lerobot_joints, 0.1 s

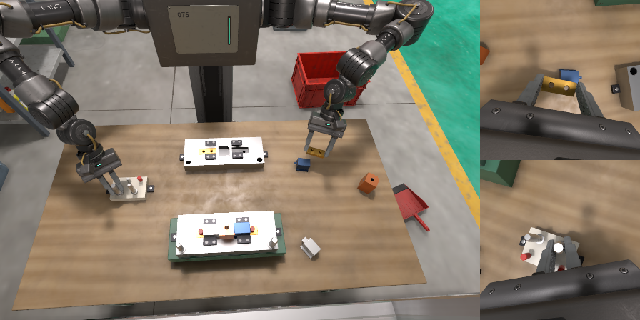R joints -60 136 33 113 -25 -9 -59, 573 -302 63, 44 24 -87, 49 -87 0, 17. L joints 112 69 -116 131 -57 -16 -54, 480 357 89, 45 -18 -88, -37 -93 0, 59. Torso joints 699. Camera 926 38 836, -49 7 -87, 7 100 3
{"right_j1.pos": -59.7, "right_j2.pos": 136.0, "right_j3.pos": 33.4, "right_j4.pos": 113.3, "right_j5.pos": -25.3, "right_j6.pos": -8.7, "right_j7.pos": -58.8, "right_grip.pos": 16, "left_j1.pos": 111.5, "left_j2.pos": 68.6, "left_j3.pos": -116.5, "left_j4.pos": 130.5, "left_j5.pos": -57.1, "left_j6.pos": -15.9, "left_j7.pos": -54.2, "left_grip.pos": 54, "t1.pos": 698.7}

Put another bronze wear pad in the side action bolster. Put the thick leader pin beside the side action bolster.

{"right_j1.pos": -59.5, "right_j2.pos": 135.9, "right_j3.pos": 33.4, "right_j4.pos": 113.3, "right_j5.pos": -25.3, "right_j6.pos": -8.6, "right_j7.pos": -58.8, "right_grip.pos": 0, "left_j1.pos": 112.4, "left_j2.pos": 55.7, "left_j3.pos": -117.1, "left_j4.pos": 133.0, "left_j5.pos": -59.9, "left_j6.pos": -21.0, "left_j7.pos": -33.6, "left_grip.pos": 45, "t1.pos": 697.7}
